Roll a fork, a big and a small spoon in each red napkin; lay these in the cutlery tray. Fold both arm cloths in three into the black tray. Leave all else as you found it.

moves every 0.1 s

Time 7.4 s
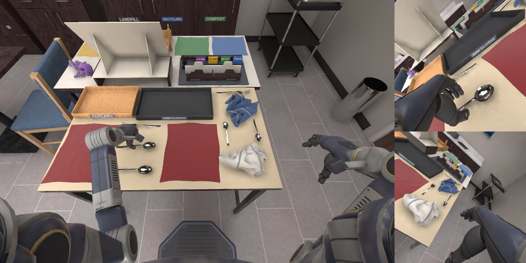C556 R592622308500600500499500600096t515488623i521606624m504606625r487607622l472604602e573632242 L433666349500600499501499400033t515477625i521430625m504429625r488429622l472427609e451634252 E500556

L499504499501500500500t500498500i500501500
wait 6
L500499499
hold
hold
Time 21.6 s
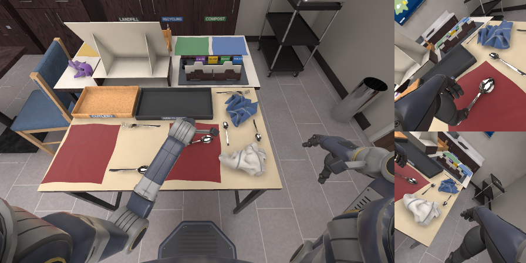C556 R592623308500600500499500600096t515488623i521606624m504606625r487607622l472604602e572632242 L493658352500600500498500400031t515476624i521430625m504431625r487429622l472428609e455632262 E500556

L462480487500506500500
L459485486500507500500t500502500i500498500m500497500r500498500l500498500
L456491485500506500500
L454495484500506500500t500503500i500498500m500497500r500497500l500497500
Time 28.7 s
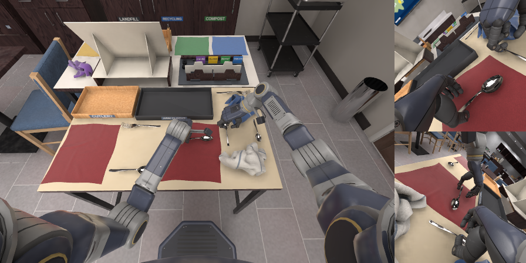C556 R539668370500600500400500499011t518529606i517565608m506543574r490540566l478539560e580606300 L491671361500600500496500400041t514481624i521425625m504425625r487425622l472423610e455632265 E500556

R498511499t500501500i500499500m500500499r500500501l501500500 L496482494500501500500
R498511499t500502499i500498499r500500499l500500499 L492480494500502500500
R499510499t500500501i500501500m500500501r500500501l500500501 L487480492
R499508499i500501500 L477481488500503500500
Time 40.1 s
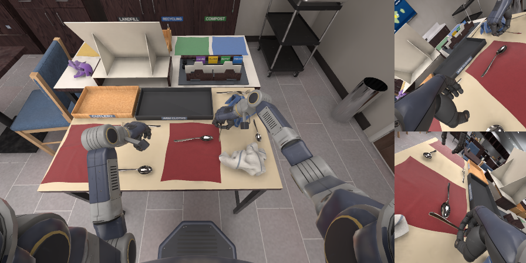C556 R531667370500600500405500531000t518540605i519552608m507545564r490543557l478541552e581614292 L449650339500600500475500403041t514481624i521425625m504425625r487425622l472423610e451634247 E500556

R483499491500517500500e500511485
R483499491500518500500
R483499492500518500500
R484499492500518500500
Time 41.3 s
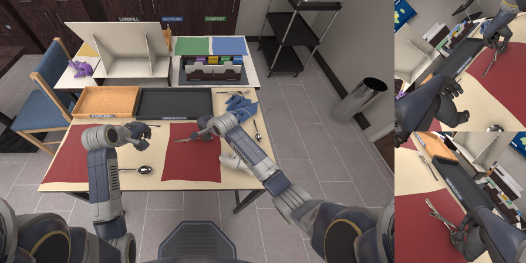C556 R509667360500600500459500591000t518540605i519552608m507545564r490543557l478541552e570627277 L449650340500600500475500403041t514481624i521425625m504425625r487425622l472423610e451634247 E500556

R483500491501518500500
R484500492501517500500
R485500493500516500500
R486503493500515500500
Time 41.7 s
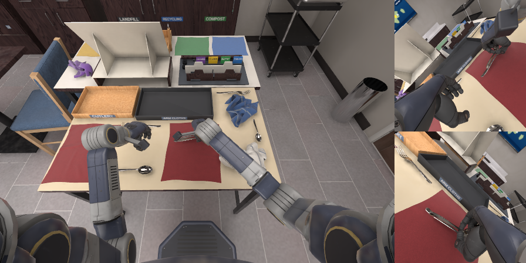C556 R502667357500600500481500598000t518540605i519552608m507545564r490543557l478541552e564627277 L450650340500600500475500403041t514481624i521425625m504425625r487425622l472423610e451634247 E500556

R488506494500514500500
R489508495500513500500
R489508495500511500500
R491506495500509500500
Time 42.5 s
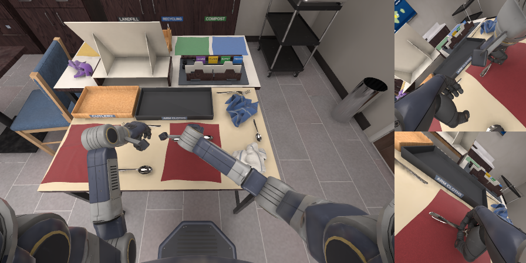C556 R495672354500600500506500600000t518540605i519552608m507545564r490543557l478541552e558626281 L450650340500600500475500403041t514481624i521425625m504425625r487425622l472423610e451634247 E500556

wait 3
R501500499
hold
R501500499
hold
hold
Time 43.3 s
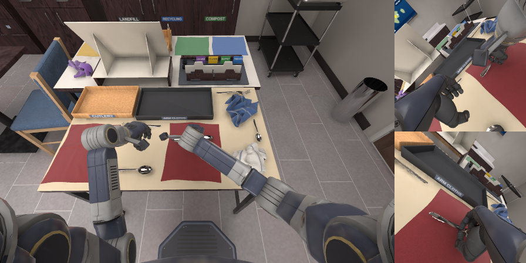C556 R496672354500600500506500600000t518540605i519552608m507545564r490543557l478541552e558626281 L450650340500600500475500403041t514481624i521425625m504425625r487425622l472423610e451634247 E500556

R501500499
R501502499
R500503499
R500504499
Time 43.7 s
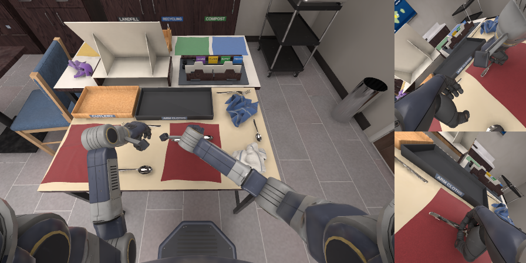C556 R496673354500600500506500600000t518540605i519552608m507545564r490543557l478541552e558626281 L450650340500600500475500403041t514481624i521425625m504425625r487425622l472423610e451634247 E500556

R500503499
R500502499
hold
R501500499
hold
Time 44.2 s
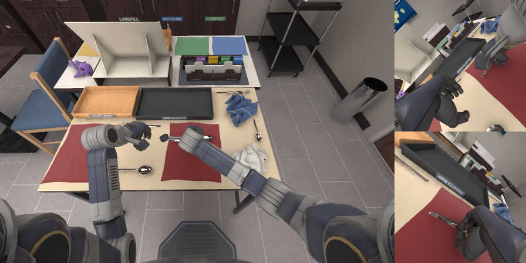C556 R495674354500600500506500600000t518540605i519552608m507545564r490543557l478541552e558626281 L450650340500600500475500403041t514481624i521425625m504425625r487425622l472423610e451634247 E500556

Rt502502500i501497498
Rt501502500
Rt500501500i500499500
Rt499499500i499502501
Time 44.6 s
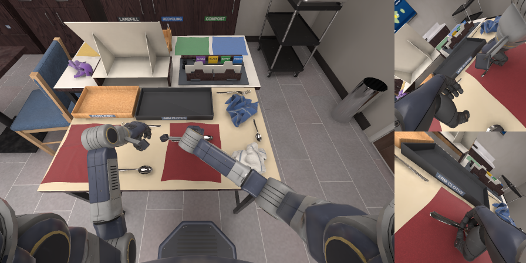C556 R496674354500600500506500600000t519540606i520551607m507545564r490543557l478541552e558626280 L450650340500600500475500403041t514481624i521425625m504425625r487425622l472423610e451634247 E500556

Rt499491500i498511501m500499504r500498503l500499502
Rt499489499i498515500m500498505r500498504l500500503
Rt500489501m500500503r500499504l500499503
Rt500494501m500500506
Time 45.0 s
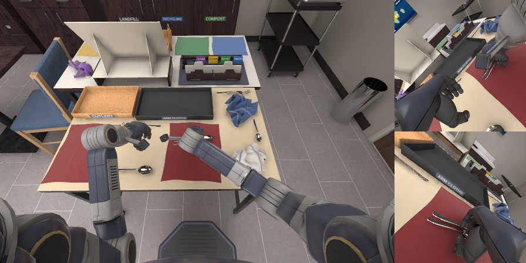C556 R496674354500600500506500600010t517530605i518565607m507543568r490541561l478540555e558626281 L450650340500600500475500403041t514481624i521425625m504425625r487425622l472423610e451634247 E500556

Rr500500502l500500502
Rm499500505r500500502l500500502
Rr500500502
Rm500500501r500500502l500500502
Rr500500502
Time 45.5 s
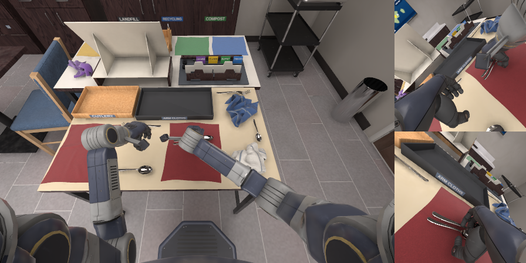C556 R496674354500600500506500600013t518527606i517567608m506544574r490541565l478540559e558626281 L450650340500600500475500403041t514481624i521425625m504425625r487425622l472423610e451634247 E500556

Rl501500501
Rr500499501
R500497499l501499500
R500495499l500499501
R500491499
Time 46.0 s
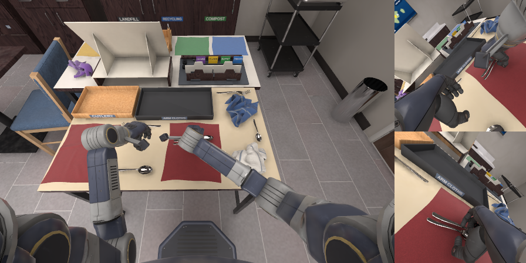C556 R496673354500600500506500600013t518527606i517567608m506544574r490540566l479539559e558626281 L450650340500600500475500403041t514481624i521425625m504425625r487425622l472423610e451634247 E500556

R501488500
R503485501
R506482503500499501500
R511479507
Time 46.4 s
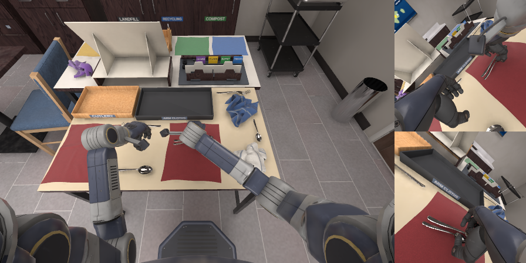C556 R497666355499600500505500600013t518527606i517567607m506544574r490540566l478539560e559626281 L450650340500600500475500403041t514481624i521425625m504425625r487425622l472423610e451634247 E500556

R517478511500499500500t500501500
R521477515500498500500i500499500
R525478518500498500500i500499500
R528483521
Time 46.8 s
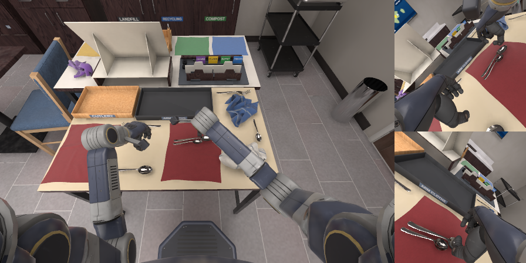C556 R505658362500600500503500600012t518528606i517566608m506544574r490540566l478539560e562625283 L450650340500600500475500403041t514481624i521425625m504425625r487425622l472423610e451634247 E500556

R531490523500499500500
R535495527e514493508
R538499529500499500500e515492509
R539500529e513491509
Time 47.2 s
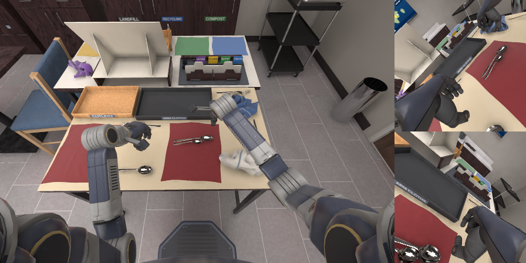C556 R522655375500600500501500600012t518528606i517566608m506544574r490540566l478539560e568622287 L450650340500600500475500403041t514481624i521425625m504425625r487425622l472423610e451634247 E500556

R538500529500499500500e512491510
R538500529e511490512
R538500529501499500500e510488513
R538500529t500502499i500497499m500500499r500501499l501500499e510486514
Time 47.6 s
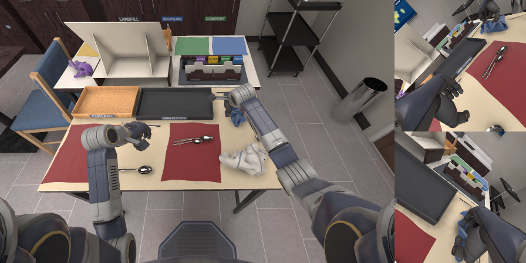C556 R538656388500600500500500600012t518528606i517566607m506544574r490540566l478539560e572618291 L449650340500600500475501403041t514481624i521425625m504425625r487425622l472423610e451634247 E500556

R537500529t500499500i500500501m499500500r500501500l501500500
R535500527t500502499i500498499m500500499l500500499
R531500524501499500500t500500501i500501500m500500501r500500501l500500501
R523500518
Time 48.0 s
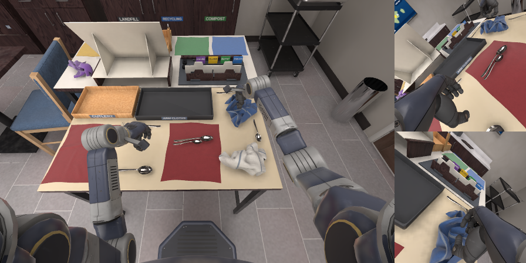C556 R553656400499600500499500600010t518529606i518565607m506543574r490541566l479539560e575611298 L449650339500600500475500403041t514481624i521425625m504425625r487425622l472423610e451634247 E500556

R515499511
R507499504
hold
Rl500500499
hold
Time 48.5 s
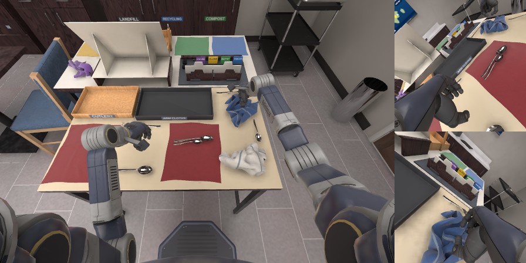C556 R556656402499600500499500600011t518529607i518566607m506543575r490540566l479539560e576609300 L449650339500600500475500403041t514481624i521425625m504425625r487425622l472423610e451634247 E500556

R499499499
hold
R499498499
R499498499
hold
R499499499
hold
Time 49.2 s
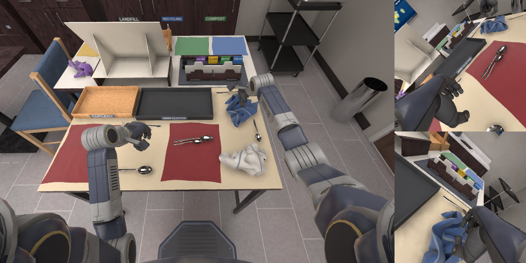C556 R555656402500600500499500600011t518529607i518566607m506543575r490540566l479539559e576609300 L449650339500600500475500403041t514481624i521425625m504425625r487425622l472423610e451634247 E500556

hold
B503500500
B511500500
B523501500
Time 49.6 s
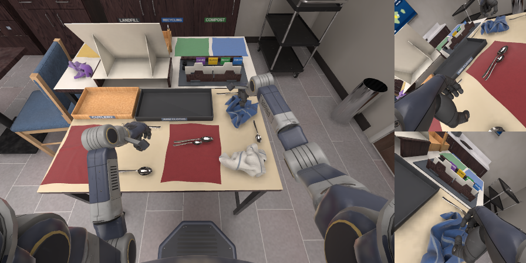C556 R555655403500600501499499600011t518529607i518566607m506543575r490540566l479539559e576609301 L449649340500600501475501403041t514481624i521425625m504425625r487425622l472423610e451634248 E500556

B535501500
L500502504499500500500 B543501500
B547501500
B546501500
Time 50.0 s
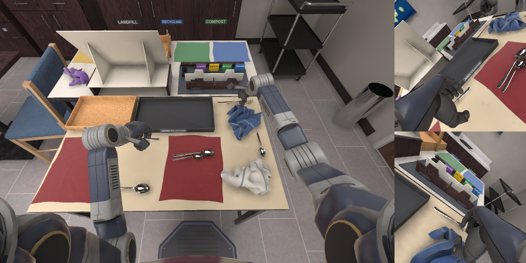C556 R555657403500600500499500600011t518529607i518566607m506543575r490540566l479539559e576608297 L450650339500600500475500403041t514481624i521425625m504425625r487425622l472423610e451634244 E500556

B542501500
B535501500
B526501500
B514500500
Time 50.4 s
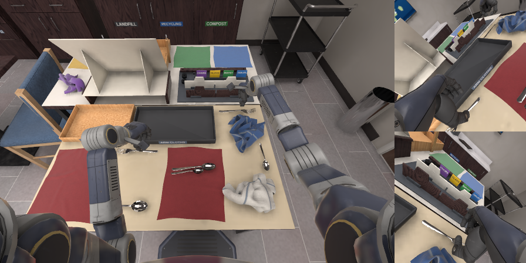C556 R555656402500600500499500600011t518529607i518566607m506543575r490540566l479539559e576609297 L450650338500600500475500403041t514481624i521425625m504425625r487425622l472423610e451634245 E500556

hold
hold
R500498496500500500500 L500498497
R500500499
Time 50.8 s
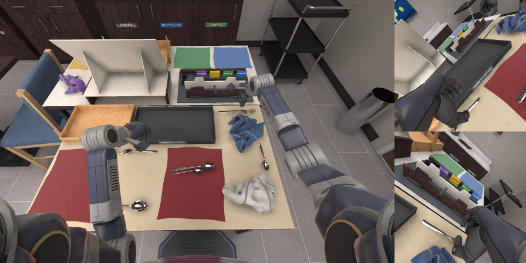C556 R555656402500600500499500600011t518529607i518566607m506543575r490540566l479539559e576609301 L449649339500600500475500403041t514481624i521425625m504425625r487425622l472423610e451634248 E500556

hold
hold
hold
hold
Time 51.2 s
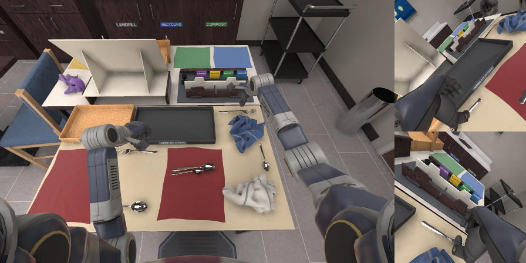C556 R555656402500600500499500600011t518529607i518566607m506543575r490540566l479539559e576609300 L449650339500600500475500403041t514481624i521425625m504425625r487425622l472423610e451634247 E500556

hold
hold
R500502499
R501505500t500501499
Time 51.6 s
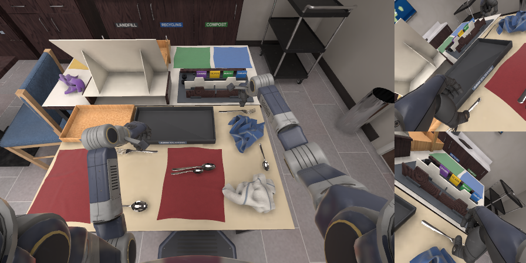C556 R555657402500600500499500600011t518529607i518566607m506543575r490540566l479539559e576609300 L449650339500600500475500403041t514481624i521425625m504425625r487425622l472423610e451634247 E500556

R502510499t500500499i500499500
R503514499
R503516498
R503515498
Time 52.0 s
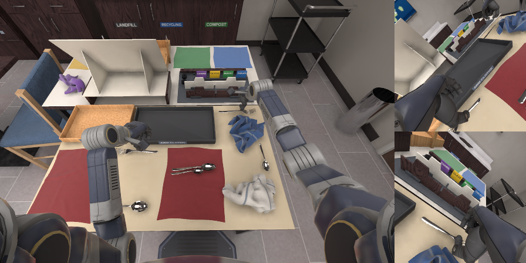C556 R557663402499600500499500600010t518529606i518565607m506543575r490540566l479539559e575609300 L449650339500600500475500403041t514481624i521425625m504425625r487425622l472423610e451634247 E500556

R502511499t500503499i500498499m500500498r500500499l500500499
R501507499t500501500i500499500m500500499r500499500l501500500
R501503499500500499500m500500501r500499500l500500501
Rt500499501m500500501r500500501l500500501
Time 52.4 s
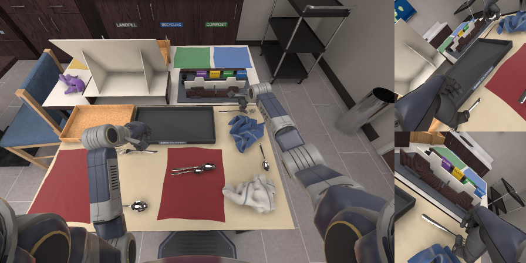C556 R557666402500600500499500600009t518530606i518564607m506543574r490540566l479539560e574610299 L449650339500600500475500403041t514481624i521425625m504425625r487425622l472423610e451634247 E500556

Rr500501500
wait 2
R499501499
R499505499t500501500
R498509500
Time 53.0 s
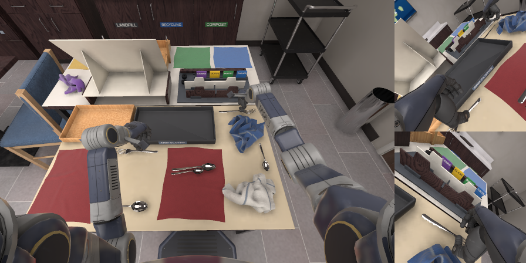C556 R557667403500600500499500600009t518530607i518564607m506543574r490541566l478539560e574610300 L449650339500600500475500403041t514481624i521425625m504425625r487425622l472423610e451634247 E500556

R498512500500501501500
R498513500t500503499i500498499m500500499r500500499l500500499
R498513500501501500500t500499500i500500501m500501500r500499500l501500500
R499510499t500502499i500498499m500500499r500500499l501500499
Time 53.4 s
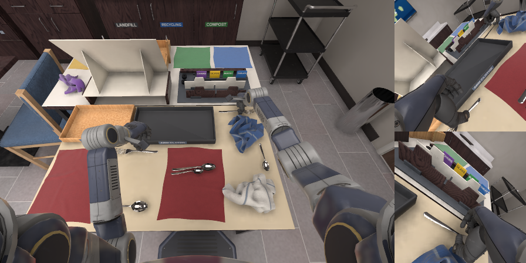C556 R556673403500600500500500600007t518531606i518564607m506543574r490540566l479539559e572609301 L449650339500600500475500403041t514481624i521425625m504425625r487425622l472423610e451634247 E500556

R500508499t500499500i500500501m500500501r500500501l501500500
R500507499
R499506499t500499500i500500501
R500505499i500499500
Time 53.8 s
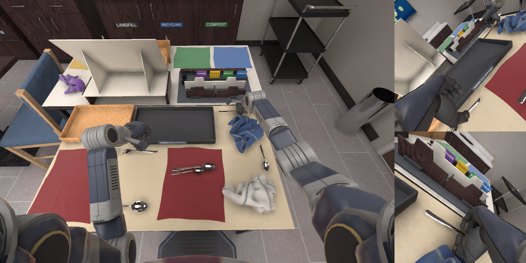C556 R556677403500600500500500600008t518531606i518564608m506543574r490540566l479539559e570609301 L449650339500600500475500403041t514481624i521425625m504425625r487425622l472423610e451634247 E500556

R500503499
Rt500500501
hold
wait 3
R501499498
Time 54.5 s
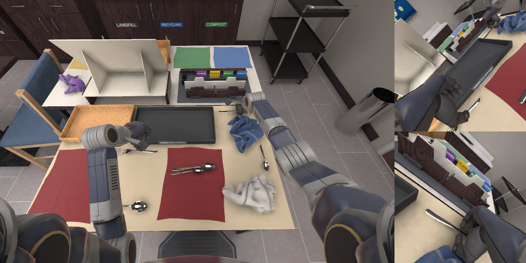C556 R556678403500600500500500600008t518531607i518563608m506543574r490540567l479539559e570609301 L449650339500600500475500403041t514481624i521425625m504425625r487425622l472423610e451634247 E500556

hold
hold
hold
Rt500505500i501494500
hold
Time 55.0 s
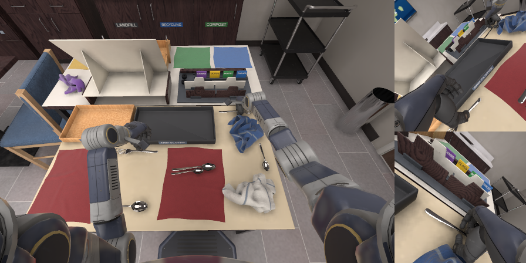C556 R557678403500600500500500600006t518532607i518562608m506543574r490540567l479539559e570609301 L449650339500600500475500403041t514481624i521425625m504425625r487425622l472423610e451634247 E500556

Ri501494500
Ri501494500
Rt500501500i500494500
Ri500499499
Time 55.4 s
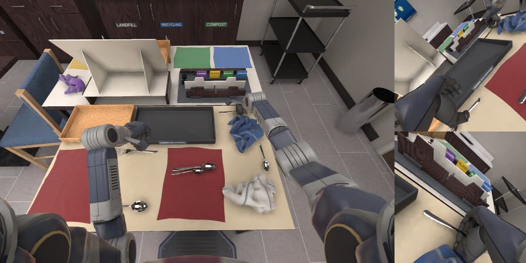C556 R557678403500600501500499600000t518535607i519554609m506543574r490540567l479539559e570609301 L449650339500600500475500403041t514481624i521425625m504425625r487425622l472423610e451634247 E500556

Rt500500498i500498498m500500499r500500499
Rt501503497i501496497m500500497r500500497l500500498
Rl500500497
Rt501504498i501496498m500500497r500500497
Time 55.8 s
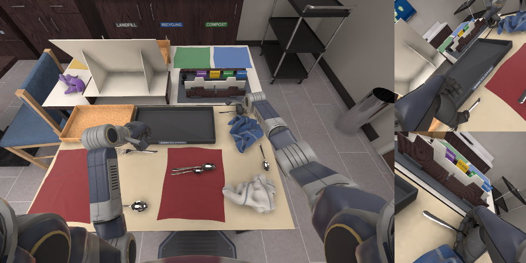C556 R557678403500600501500500600000t518536605i519553607m506543572r490540564l479539557e570609301 L449650339500600500475500403041t514481624i521425625m504425625r487425622l472423610e451634247 E500556

Rt500503499m500500497r500500497l500500497
Ri500497499m500500497r500500497
Rm500500497r500500497l500501498
Rt500503499m500500497l500501498
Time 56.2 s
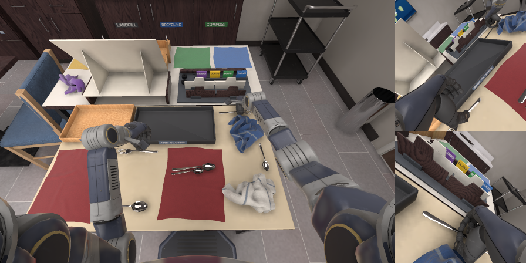C556 R557678403500600501500499600000t518536606i519552607m507544568r491540560l479540554e570609301 L450650339500600500475500403041t514481624i521425625m504425625r487425622l472423610e451634247 E500556

R500499499
R500497499m500501498r499501499l500501499
R500495499
R500494499t500505498i501496498
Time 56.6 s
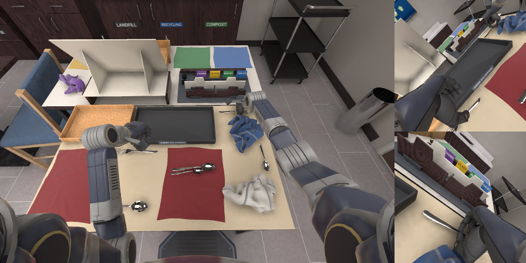C556 R557677403500600500500500600000t518536606i519552608m507544566r490541559l478541553e571609301 L449650339500600500475500403041t514481624i521425625m504425625r487425622l472423610e451634247 E500556

R499493499m500500499r500501498l500500499
R499493500
R500493500499501500500m500500498r500501498l500501498
R500494500
